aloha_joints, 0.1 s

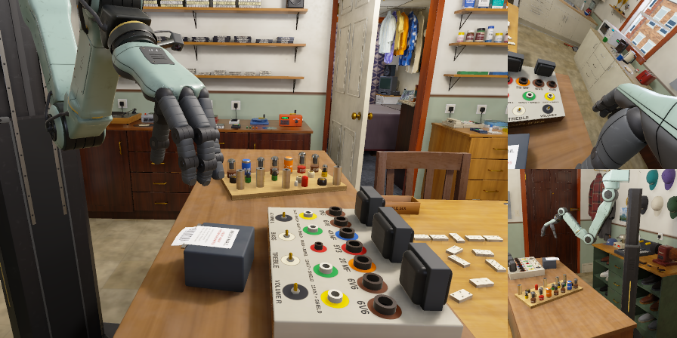R joints 12 19 118 2 -97 -2, 632 -94 260, 5 -1 -100, 98 -17 5, 115, tips 19 -13 148, 27 125 149, 5 126 150, -16 126 145. Torso joints 800. Base. Camera 982 -414 388, -55 78 -29, 81 58 1
[0.214, 0.323, 2.068, 0.028, -1.697, -0.030, 1.00, 0.019, -0.013, 0.148, 0.027, 0.125, 0.149, 0.005, 0.126, 0.150, -0.016, 0.126, 0.145, 0.800, 0.000, 0.000, 0.000]

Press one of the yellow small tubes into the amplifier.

[0.218, 0.324, 2.069, 0.031, -1.698, -0.031, 1.00, 0.019, -0.013, 0.148, 0.027, 0.125, 0.149, 0.005, 0.126, 0.150, -0.016, 0.126, 0.145, 0.800, 0.003, 0.000, 0.081]
